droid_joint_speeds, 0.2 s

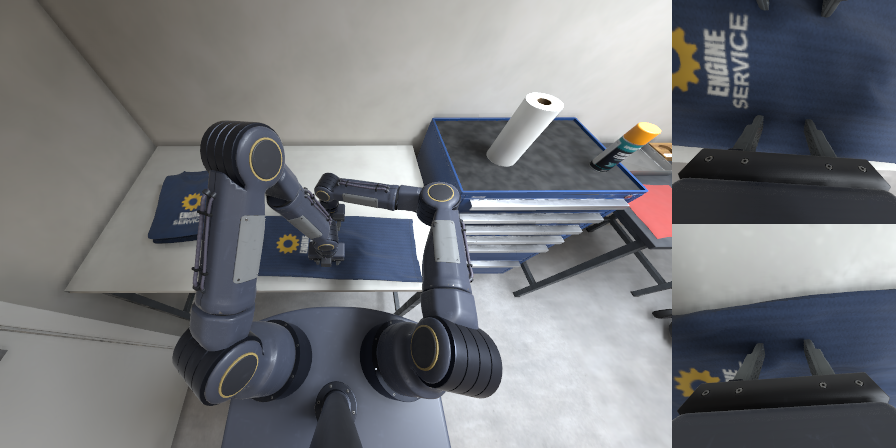R joints 10 88 59 78 -88 80 -109, 503 24 849, -2 0 -100, -4 -100 0, 56. L joints -30 56 -4 118 -60 20 84, 361 29 849, 9 0 -100, -3 -100 0, 59. Torso joints 589. Base. Head 0 57. Camera 44 0 1590, 54 0 -84, 0 -100 0

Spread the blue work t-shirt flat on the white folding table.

[-0.01, 0.05, -0.05, -0.04, -0.03, -0.05, -0.03, 0.49, -0.05, 0.09, -0.08, -0.02, -0.06, -0.10, 0.07, 0.47, 0.000, 0.000, 0.000, 0.00, 0.00, 0.00]
